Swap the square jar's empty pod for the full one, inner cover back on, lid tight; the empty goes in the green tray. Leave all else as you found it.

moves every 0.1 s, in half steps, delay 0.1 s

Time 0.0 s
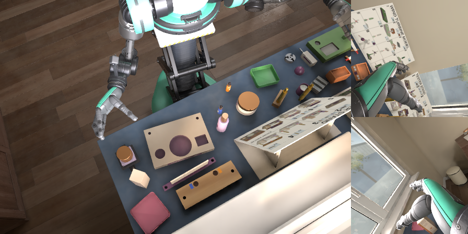C566 R445680322550511414414494449096t515488623i521606624m504606625r487607622l472604602e431743428 L653684419457484411416470546096t515512623i521394624m504394625r487393622l472396602e590729511

hold
B500497500
B498491500
B497481500
B496472500
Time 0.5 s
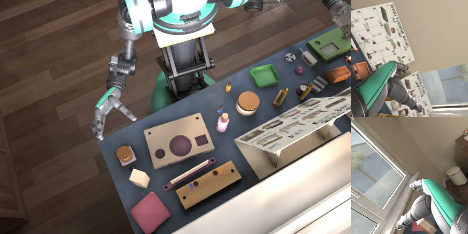C566 R443680322550512414414494449096t515488623i521606624m504606625r487607622l472604602e430743428 L652685419457484411416470546096t515512623i521394624m504394625r487393622l472396602e589729511

B494463500
B493456500
B492451500
B492447500
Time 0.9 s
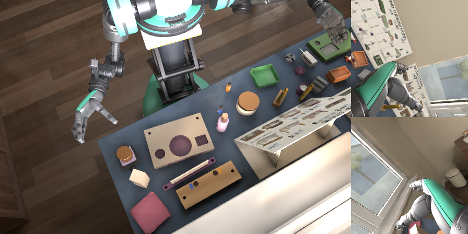C566 R429680320550511414414494450096t515488623i521606624m504606625r487607622l472604602e415743426 L637684417457484411416470546096t515512623i521394624m504394625r487393622l472396602e574729508

B491445500
B491445500
B491447500
B492450500
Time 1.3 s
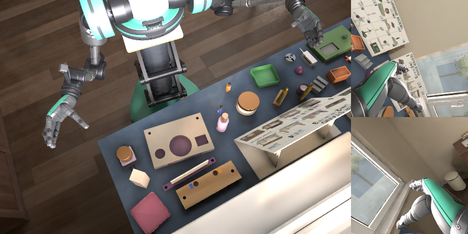C566 R403680316550511414414494449096t515488623i521606624m504606625r487607622l472604602e392743422 L611684413457484411416471546096t515512623i521394624m504394625r487393622l472396602e551729505

B493455500
B494462500
B496470500
B497479500
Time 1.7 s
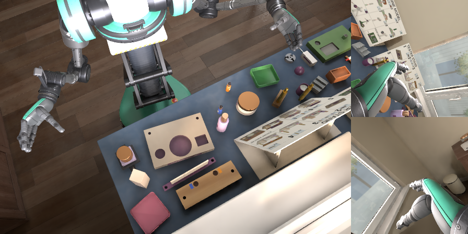C566 R386680313550511414414494449096t515488623i521606624m504606625r487607622l472604602e373743419 L595684410457484411416471546096t515512623i521394624m504394625r487393622l472396602e532729502

B498489500
hold
hold
hold
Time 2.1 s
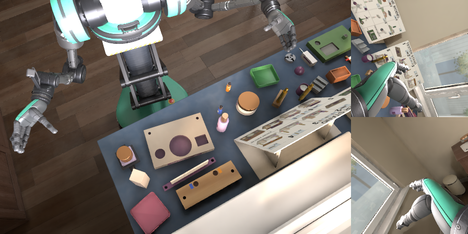C566 R380680312550511414414494449096t515488623i521606624m504606625r487607622l472604602e367743419 L589684409457484411416471546096t515512623i521394624m504394625r487393622l472396602e526729501

hold
hold
hold
hold
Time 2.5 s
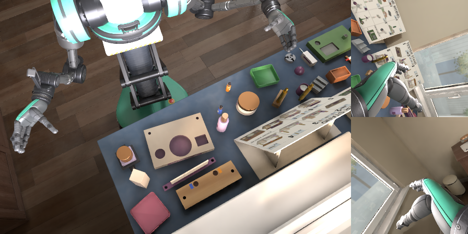C566 R381680312550511414414494449096t515488623i521606624m504606625r487607622l472604602e367743418 L589684409457484411416470546096t515512623i521394624m504394625r487393622l472396602e526729501

hold
hold
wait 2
Rr500498500
Ri501500500m501500500r500475500l501490505
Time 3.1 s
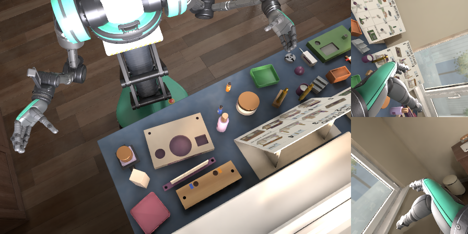C566 R381680312550511414414494449096t515488623i521606624m504606625r487607622l472604602e367743419 L589684409457484411416470546096t515512623i521394624m504394625r487393622l472396602e527729501

Ri502500500m502500500r501445484l504460505
Ri502500500r502441459l507438483
Rr502462446l506448457
Rr501487462l503476456
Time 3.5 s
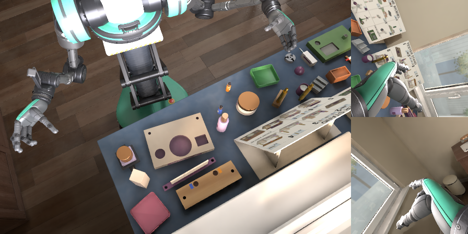C566 R381680312550511414414494449096t515488623i523605624m506606625r488553605l476563606e367743419 L590684409457484411416470546096t515512623i521394624m504394625r487393622l472396602e527729501

Rr501499484l500498475
Rr501500496l500501491
R500494500t500503501i501494501m500497500l501500496
R500474500t500509501i501488501m500491500r500500499
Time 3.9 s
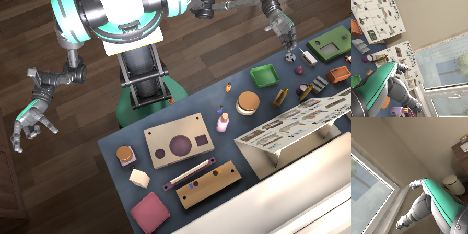C566 R381680312550511414414494449096t515488623i523606624m506606625r490540567l478539562e367743419 L590684409457484411416470546096t515512623i521394624m504394625r487393622l472396602e527729501

R500448500t500511501i500493501m500488500l500500499
R504420501502500501500t500506500i500495500m500490500
R512404501507500504500t500504500i500497500e480446388
R535400502520502510500t500504501i500497500m500499500l500500499e480412361
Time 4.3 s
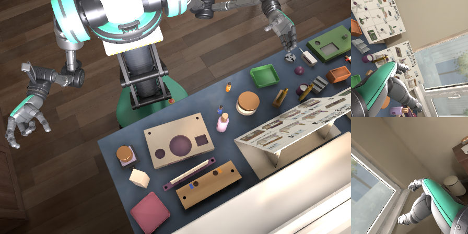C566 R381670312550512414414494449082t515498624i524596626m506595625r490540566l479539560e367739408 L590684409457484411416470546096t515512623i521394624m504394625r487393622l472396602e527729501

R549412504532506513500t500512501i500495500m500495500r500500498l501501498e492388356
R544444506530506513500t500503500i500499500m500498500r500500499l501500500e501404394
R533476508524504511500t500507500i500497500m500496500r500500499l500500499
R527490506520502510500t500495499i500502500m500502500r500500501l500500501
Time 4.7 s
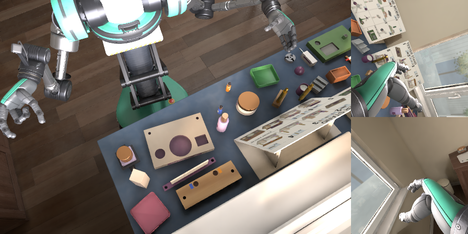C566 R389654313546527416413497451071t515505625i524591626m506591625r490540565l479539559e365720382 L589684409457484411416470546096t515512623i521394624m504394625r487393622l472396602e526729501

R526492503519502507500
R535486502516500509500e480438469
R537486502516500509500e407394484
R532492503518502509500e366346503
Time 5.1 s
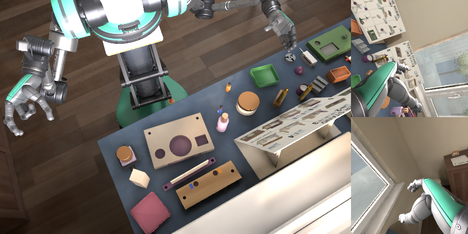C566 R396652314542544421412498452075t515502624i524592626m506592625r490540566l479539560e365709374 L590684409457484411416470546096t515512623i521394624m504394625r487393622l472396602e527729501

R522502504523504507500e387338517
R518504503526504505500e437358517
R524500503525504507500e474378511
R531498501524502509500e493390508
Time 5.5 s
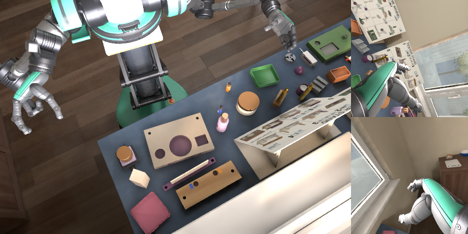C566 R402652315536557427411499455076t515501624i524592626m506592625r490540566l479539560e344678375 L589684410457484411416471546096t515512623i521394624m504394625r487393622l472396602e526729501

R535496500526502510500e510394507 Le499500502
R541496501530502511500e530392504
R547494503534504512500e546390505
R553494503537506515500e565394504
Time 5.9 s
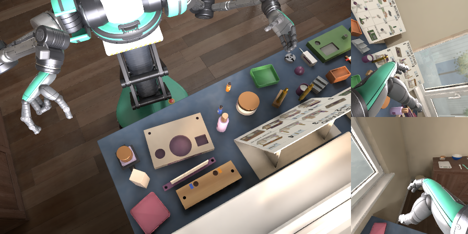C566 R410652315530573438410501457076t515501624i524592626m506592625r490540566l479539560e346656376 L589684409457484411416470546096t515512623i521394624m504394625r487393622l472396602e526729501

R568494503546508520500e596390507
R580494502554508522500e630386512
R589502503556508522500e655402520
R587518502554508522500e667434521
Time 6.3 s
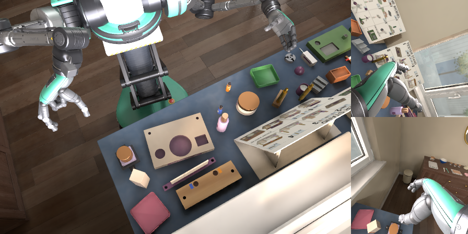C566 R423652317515592465407501463076t515501624i524592626m506592625r490540566l479539560e366632378 L589684409457484411416470546096t515512623i521394624m504394625r487393622l472396602e527729501

R575548501545508517500e641480509
R556576500532506511500e595512494
R528602498517502507500e539526482
R509608498506500502500e498526479
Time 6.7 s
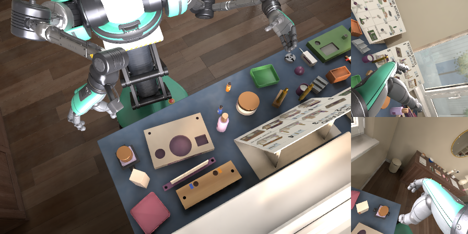C566 R438662318501600497405500468076t515501624i524592626m506592625r490540566l479539560e395626379 L590684410457484411416470546096t515512623i521394624m504394625r487393622l472396602e527729501

R499610502e484526477
R498608501500500500500e486528477
R500610500e490532476
R501610498e495536476
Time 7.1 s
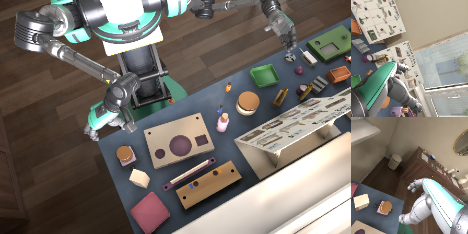C566 R439686319500600500405500468076t515501624i524592626m506592625r490540566l479539560e394631375 L589684409457484411416470546096t515512623i521394624m504394625r487393622l472396602e527729501

R500608500e500536477
R499608502e507540477
R500602500e506538481
R500594500e509536484
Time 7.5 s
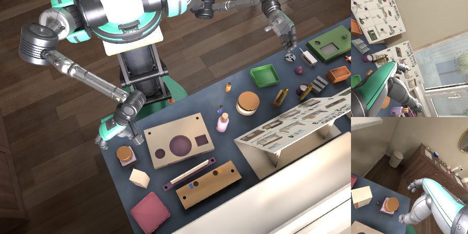C566 R440709319500600500405500468076t515501624i524592626m506592625r490540566l479539560e394639370 L590684409457484411416470546096t515512623i521394624m504394625r487393622l472396602e527729501

R500570500
R498548499
R500522500
R499506502
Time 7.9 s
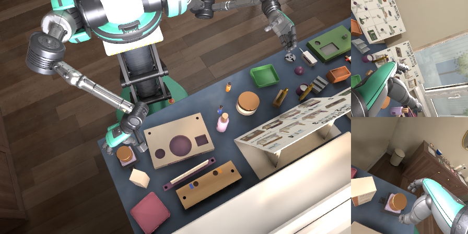C566 R440725318500600500405500468076t515501624i524592626m506592625r490540566l479539560e396646367 L590684409457484411416470546096t515512623i521394624m504394625r487393622l472396602e527729501

hold
hold
hold
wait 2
R498508499500508500500t500503500i500498500m500497500
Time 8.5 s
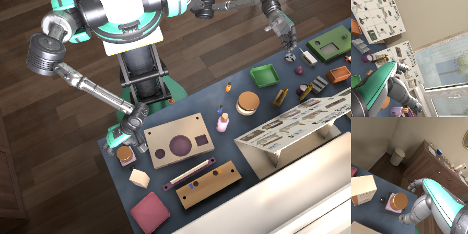C566 R440726319500600500405500468076t515501624i524592626m506592625r490540566l479539560e396646367 L590684409457484411416470546096t515512623i521394624m504394625r487393622l472396602e527729501

R497518497500516500500t500505501i500499500m500498500
R495528494500524500500t500511501i500496501m500495500r500500498l500500498e510534488
R495536494500528500500t500501500i500501500m501500500r500500501l500499500e508544488
R495542494500526500500t500504500i500498500m500498500r500500499l500500499e510546488
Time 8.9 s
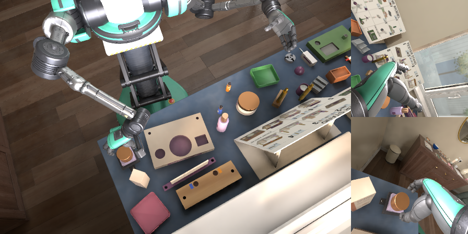C566 R439729318500600500402500478069t515506625i524591626m506590625r490540566l479539559e397650366 L590684409457484411416470546096t515512623i521394624m504394625r487393622l472396602e526729501

R497544497500522500500t500495499m500501500r500500501l500500501e507546490
R496542499e498542491
R498534499
R498518499
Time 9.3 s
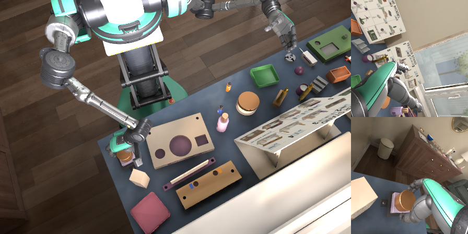C566 R438739317500600500400500494069t515505624i524589626m506589625r490540566l478539559e398660363 L590684409457484411416470546096t515512623i521394624m504394625r487393622l472396602e527729501

R500508500
hold
Rt500504501i500499500m500497500
R500498500500502500500t500510501i500493500m500492500
Rt500513500i500490500m500488500
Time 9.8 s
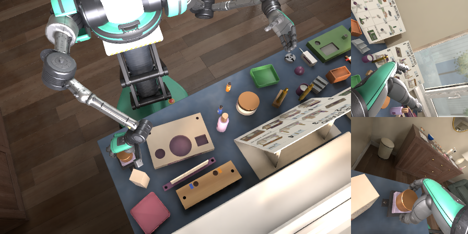C566 R438741317500600500400500493069t515505624i524589626m506589625r490540566l478539559e399662363 L590684409457484411416470546096t515512623i521394624m504394625r487393622l472396602e526729501

Ri500490500m500489500
Rt500499500i500501500m500499500
Rt501512498i499496499m500494498r500500498l501500499
Rt502526495i499490498m500488496r500500497l501500497
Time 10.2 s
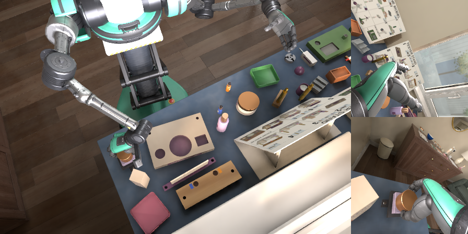C566 R438741317500600500400500494054t515512625i524582626m506581626r490540566l478539559e399662363 L589684409457484411416470546096t515512623i521394624m504394625r487393622l472396602e526729501

Rt502533493i499485498m500484496
Rt502530493i499485498r500500497l501500497
Rt502534491i498481497m500480495r500500497l501500498
Rt501533491l500500498
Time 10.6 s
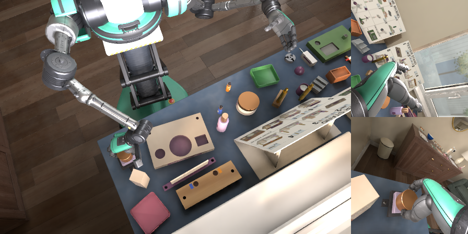C566 R438741317500600500400500494051t516515624i524581625m506581625r490540562l479539556e399662363 L590684409457484411416470546096t515512623i521394624m504394625r487393622l472396602e526729501

Rt501532492r500500497l500500498
Rt501531493i499483498m499482496l500500498
R500500500500494500500t501528493i499485498m500483496r500501497l500501498
R499500502500472500500t501526494i499486498m500485496l500501498
R499500502500444500500t500524495i499487499m500486497
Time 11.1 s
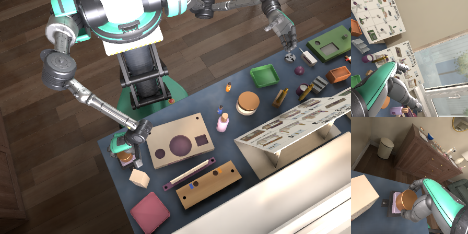C566 R438741317500600500400500493051t516515625i524581625m506581625r491540559l479540553e399661363 L590684409457484411416470546096t515512623i521394624m504394625r487393622l472396602e526729501

R498500501500416500500t497523495r499501499l500501499
R496500499500398500500t495523495l500501499e425476501
R496502499500388500500t495524495e405488504
R498502499500386500500t496525495r500501499l500501499e391498510
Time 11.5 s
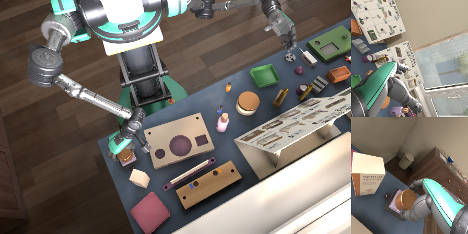C566 R438741317500600500413500451051t519514624i523581626m505580625r490541557l478541552e388656363 L590684410457484411416470546096t515512623i521394624m504394625r487393622l472396602e526729501

R498502501502384501500e385512517
R496502501502386499500
R496502501502386499500e394528530
R496504501501388498500t501524495i499489498r500501500
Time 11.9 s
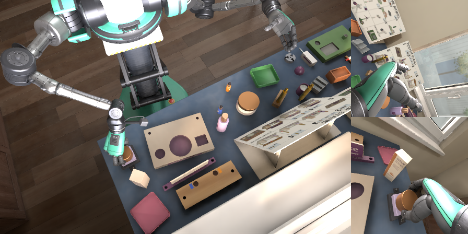C566 R438740317500600500488500401051t514514624i524580626m506580625r490542556l478542551e365657366 L590684409457484411416471546096t515512623i521394624m504394625r487393622l472396602e526729501

R494504500501400498500
R494504500502416499500
R496504499502424499500t501525496i498488499
R496504499502428499500t501526495i498487499m500485497
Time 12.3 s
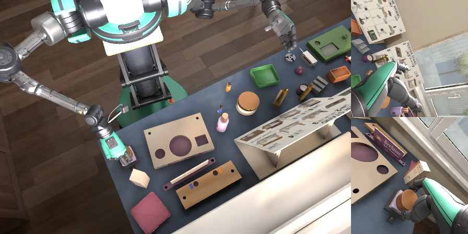C566 R437740317500600500558500418051t515514624i524580625m506581625r490543556l478542551e351661371 L590684409457484411416470546096t515512623i521394624m504394625r487393622l472396602e527729501

R497502497502432501500e489534501
R497504497502434501500e495554496
R497504497502428499500e505568491
R499502498502416499500e523574484
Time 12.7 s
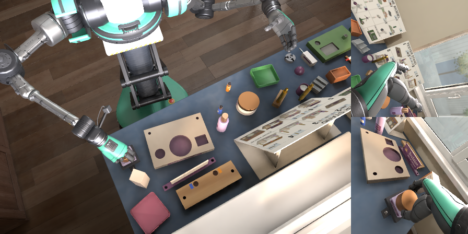C566 R437740317499600499587500451051t515514624i524580625m506580625r490543556l478542551e349668372 L590684410457484411416470546096t515512623i521394624m504394625r487393622l472396602e527729501

R499502498502408499500
R499502496502398499500
R501502496502390501500
R503502497502386501500
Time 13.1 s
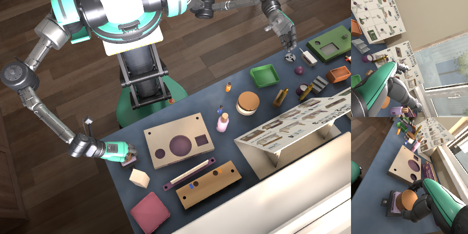C566 R437740316500600499599500511051t516514624i524581626m506580625r490543556l478542551e357679367 L590684410457484411416470546096t515512623i521394624m504394625r487393622l472396602e527729501

R503502497502386501500e640502468
R502502499501390502500
R502500499501400502500
R502500499501418502500
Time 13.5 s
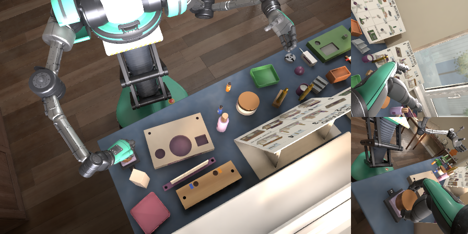C566 R437740316501600499552500586051t517514624i524581626m506581625r490543556l478542551e383681361 L589684410457484411416470546096t515512623i521394624m504394625r487393622l472396602e527729501

R502500499499438502500t499518497i499491499m500489498
R502500499499466504500t499505500i500497500m500497500
Rt500499500i500501500m500501500
Rt500498500i500501500m500501500
